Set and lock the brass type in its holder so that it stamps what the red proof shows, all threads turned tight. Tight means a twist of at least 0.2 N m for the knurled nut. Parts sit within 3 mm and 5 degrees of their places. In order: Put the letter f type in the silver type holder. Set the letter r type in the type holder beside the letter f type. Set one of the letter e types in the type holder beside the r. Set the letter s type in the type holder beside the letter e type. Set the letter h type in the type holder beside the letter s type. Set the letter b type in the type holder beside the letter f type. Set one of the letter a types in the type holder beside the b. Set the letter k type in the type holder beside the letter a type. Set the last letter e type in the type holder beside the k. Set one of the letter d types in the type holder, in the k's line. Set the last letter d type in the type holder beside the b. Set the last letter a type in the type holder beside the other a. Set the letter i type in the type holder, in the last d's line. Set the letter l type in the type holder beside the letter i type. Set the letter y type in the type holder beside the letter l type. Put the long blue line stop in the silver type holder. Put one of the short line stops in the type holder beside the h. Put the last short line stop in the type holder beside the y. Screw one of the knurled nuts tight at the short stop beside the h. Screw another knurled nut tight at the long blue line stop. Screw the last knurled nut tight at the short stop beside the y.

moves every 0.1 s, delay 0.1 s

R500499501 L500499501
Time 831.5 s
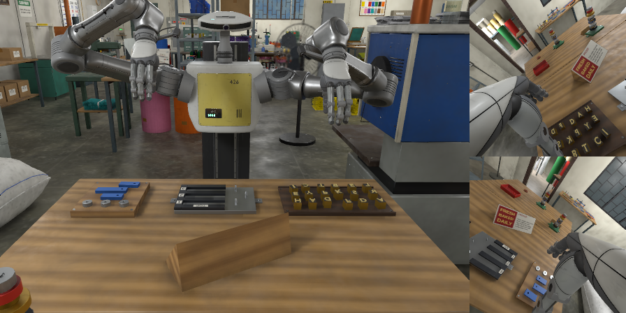C520 R438543507500600500501500400104t509490633i525612635m507613635r489613631e359521557 L564554488500600500499500600104t509510633i525388635m506387635r489387631e625549560

R500497501 L500497501
R500491501e501492499 L500490501e499492498
R500483502e500484499 L500482501e499484498
R499475502e501478499 L500475502e499478498
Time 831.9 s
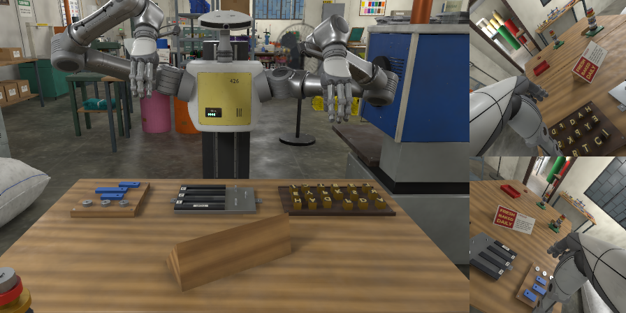C520 R438538507500600500501500400104t509490633i525612635m507613635r489613631e359517557 L564549487500600500499500600104t509510633i525388635m506387635r489387631e625545560

R499473502e502478498 L499473502e498477497
R500475501e502479498 L499474501e498478497
R500479500e501481498 L500479501e499481498
R500479501e501481499 L500480501e499481499
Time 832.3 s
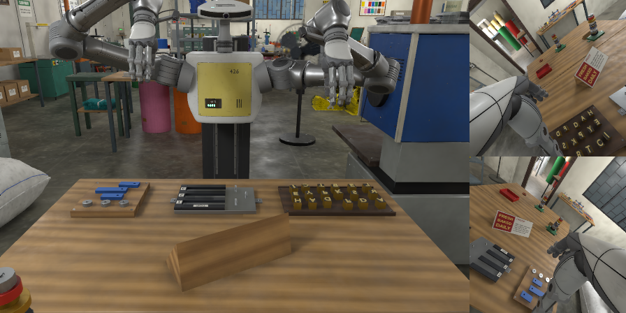C520 R438528507500600500501500400104t509490633i525612635m507613635r489613631e359507557 L564539488500600500499500600104t509510633i525388635m506387635r489387631e625535560

R500481501e500482499 L500481501e499482499
R500482502e500482499 L500481502e499483499
R500485501e499484499 L499485502e500484500
Re499491499 L499492501e500491500
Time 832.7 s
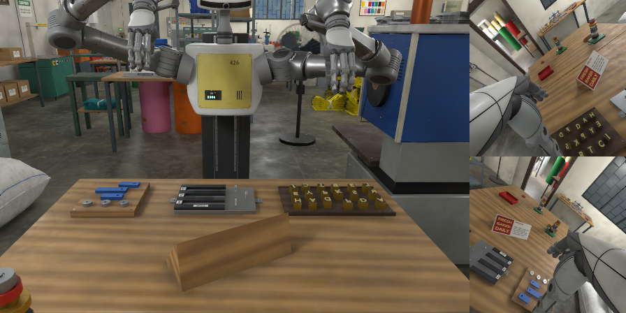C520 R438522507500600500501500400104t509490633i525612635m507613635r489613631e359499557 L564533488500600500499500600104t509510633i525388635m506387635r489387631e625527560

R499498501
hold
hold
hold
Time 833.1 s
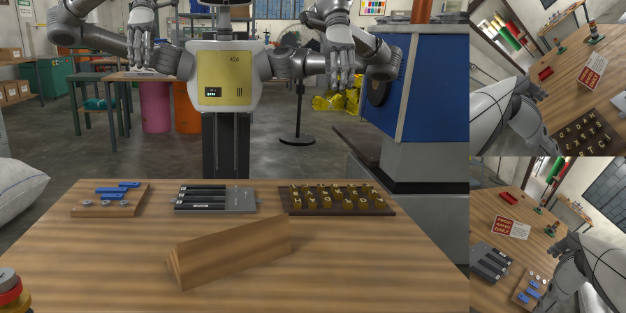C520 R438521507500600500501500400104t509490633i525612635m507613635r489613631e359499557 L564532487500600500499500600104t509510633i525388635m506387635r489387631e625527560

hold
B507500509
B519499524
B530498538
B535498544
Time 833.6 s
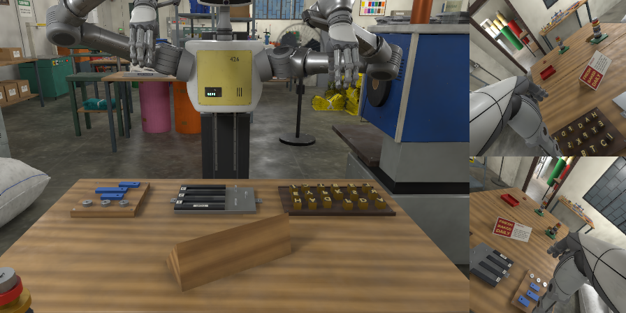C520 R443521501500600500505500400104t509490633i525612635m507613635r489613631e364499542 L570531488500600500495500600104t509510633i525388635m506387635r489387631e629527562

B534499542
B524499530
B510500514
hold
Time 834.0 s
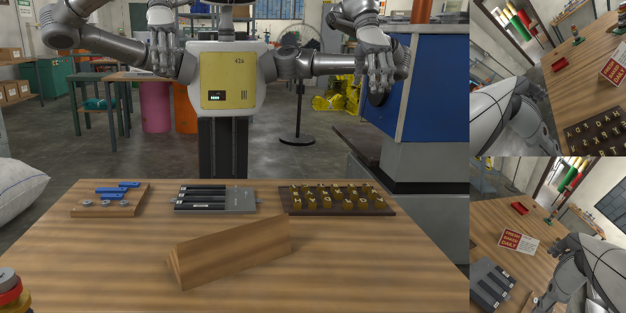C520 R459522482500600501516501401104t509490633i525612635m507613635r489613631e373498521 L586533482500600501484499599104t509510633i525388635m506387635r489387631e635526565

hold
hold
hold
hold
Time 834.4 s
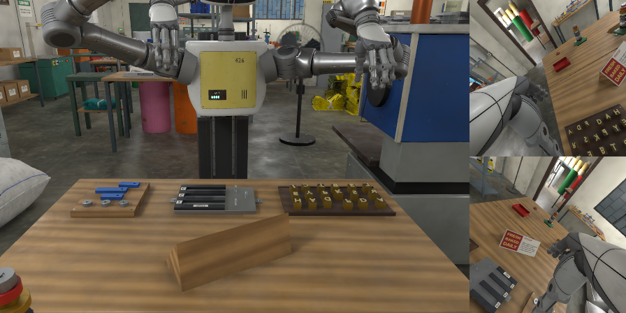C520 R458521485500600500516500401104t509490633i525612635m507613635r489613631e373499522 L585532485500600500484500599104t509510633i525388635m506387635r489387631e635527565

hold
hold
hold
hold
